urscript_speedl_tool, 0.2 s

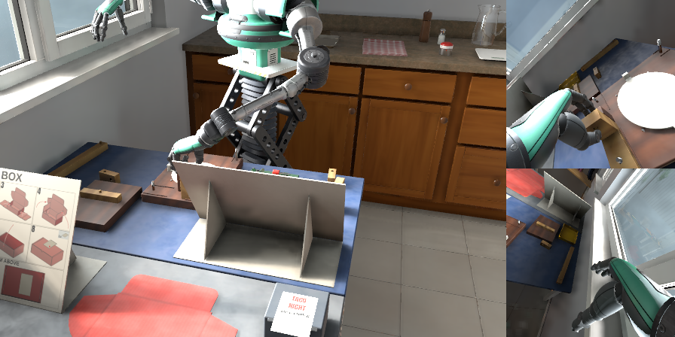R -511 384 1790, -1 100 0, -55 0 -83, 96, tips 15 -12 123, 21 106 124, 4 106 125, -13 107 122, -28 104 102. L -197 671 1271, -13 99 4, 94 14 -30, 34, tips 15 -22 124, 24 -71 125, 6 -71 126, -10 -41 61, -22 -39 55. Base. Camera 1542, 0 46 89, 100 0 0

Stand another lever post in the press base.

speedl(in_tool([0.000, 0.000, 0.000, 0.00, 0.00, 0.00]), a=5) # right
rq_move(0) # right
set_thumb([0.000, 0.000, 0.000]) # right
set_index([0.000, 0.000, 0.000]) # right
set_middle([0.000, 0.000, 0.000]) # right
set_ring([0.000, 0.000, 0.000]) # right
set_little([0.000, 0.000, 0.000]) # right
speedl(in_tool([0.005, -0.001, -0.064, 0.00, 0.00, 0.00]), a=5) # left
rq_move(168) # left
set_thumb([0.000, 0.000, 0.000]) # left
set_index([0.000, 0.000, 0.000]) # left
set_middle([0.000, 0.000, 0.000]) # left
set_ring([0.000, 0.000, 0.005]) # left
set_little([0.000, 0.000, 0.000]) # left
set_base([0.000, 0.000, 0.00])
